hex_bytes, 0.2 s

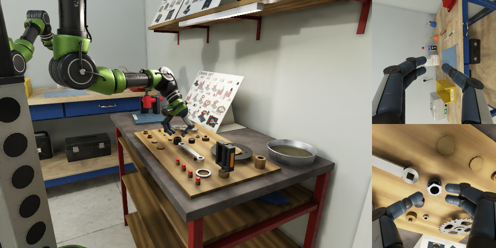R -33 325 880, 0 100 0, -85 0 53, 39, tips 0 -28 129, 12 27 131, -12 27 131. L -724 -19 1403, -4 30 95, 1 95 -30, 30, tips 0 24 145, 12 -23 146, -12 -23 146. Base. Camera 1223, 0 30 95, 100 -1 0

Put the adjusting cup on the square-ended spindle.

7F5804845800800800B1E800800800800800800800800800800800800800800800C2B800800800800800800800800800800800800
